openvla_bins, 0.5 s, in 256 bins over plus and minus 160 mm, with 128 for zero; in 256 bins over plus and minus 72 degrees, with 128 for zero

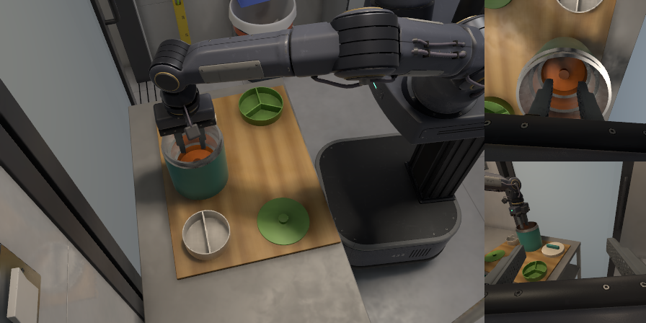R 167 -590 1073, -78 58 -21, -60 -64 47, 110. L -105 -36 932, 5 56 83, -97 22 -9, 32. Base. Camera 1685, -6 -56 -83

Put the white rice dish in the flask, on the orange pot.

128 128 128 128 128 128 255 140 193 75 128 128 128 74 128 128 128
